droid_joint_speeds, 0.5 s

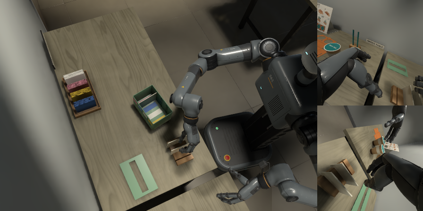R joints 68 25 -41 74 -99 68 112, 595 120 984, 48 13 -87, -29 96 -1, 20, tips 17 28 123, 25 65 125, 6 65 124, -14 65 121. L joints -20 67 44 130 -114 71 -90, 477 332 1041, 54 -51 -67, -62 -78 10, 96, tips 17 13 122, 29 -106 124, 6 -107 125, -18 -107 121. Torso joints 563. Base. Camera 847 392 2158, -15 -38 -91, -97 23 6

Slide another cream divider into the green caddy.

[-0.25, 0.02, -0.05, 0.06, 0.00, -0.18, -0.15, 0.79, 0.000, 0.000, 0.000, 0.000, 0.000, 0.000, 0.000, 0.000, 0.000, 0.000, 0.000, 0.000, 0.00, 0.00, 0.00, 0.00, 0.00, 0.00, 0.00, 0.00, 0.000, 0.000, 0.000, 0.000, 0.000, 0.000, 0.000, 0.000, 0.000, 0.000, 0.000, 0.000, 0.000, 0.000, 0.000, 0.000]
